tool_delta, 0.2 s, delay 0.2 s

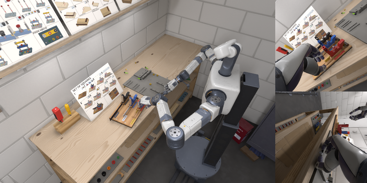R 253 1252 1299, -59 74 32, -48 -1 -88, 13, tips 17 27 106, 18 67 108, 6 43 75, -10 40 66, -21 39 59. L 51 1115 985, -14 98 11, 76 18 -62, 18, tips 15 -31 124, 21 -64 125, 4 -63 125, -12 -64 122, -27 -66 110. Base. Camera 1253, 0 70 72, 100 1 0

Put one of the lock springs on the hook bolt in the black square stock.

R500500500500500500491t500505501i501492500m500500500r500500500l500500500 L500500500500500500501t500500500i500499500r500500500l500500500
